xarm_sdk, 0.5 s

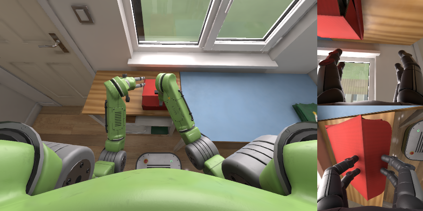R 479 -32 159, 31 0 -95, -95 1 -31, 53, tips 18 -34 147, 18 34 147, -18 34 147, -18 -34 146. L 544 162 239, 72 -1 -69, -1 100 -2, 126, tips 19 75 146, 18 -74 146, -18 -74 146, -18 74 147. Base. Head 0 62. Camera 96 0 779, 47 0 -88, 0 -100 0
right.set_servo_cartesian([479.3, -31.6, 159.5, -162.2, 0.1, -90.7])
right.set_gripper_position(355)
right.move_thumb(18.4, -34.4, 146.9)
right.move_index(18.4, 34.2, 146.8)
right.move_middle(-18.4, 33.9, 146.6)
right.move_ring(-18.4, -33.8, 146.1)
left.set_servo_cartesian([543.5, 162.1, 239.4, -178.0, 46.0, -177.9])
left.set_gripper_position(850)
left.move_thumb(18.9, 74.6, 146.1)
left.move_index(18.4, -74.2, 146.4)
left.move_middle(-18.4, -73.8, 146.3)
left.move_ring(-18.4, 74.1, 146.7)
base.move(0.0, 0.0, 0.0)
head.move(0.0, 62.0)

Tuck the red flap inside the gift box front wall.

right.set_servo_cartesian([476.4, -31.9, 150.0, -159.9, 0.1, -90.6])
right.set_gripper_position(351)
right.move_thumb(18.4, -34.3, 147.1)
right.move_index(18.4, 34.7, 147.0)
right.move_middle(-18.4, 33.5, 146.8)
right.move_ring(-18.4, -33.2, 145.9)
left.set_servo_cartesian([602.5, 144.6, 235.1, -179.3, 36.9, -179.3])
left.move_index(18.4, -74.5, 146.3)
left.move_middle(-18.4, -73.7, 146.3)
left.move_ring(-18.4, 74.4, 146.1)
base.move(-0.1, -0.2, 0.0)
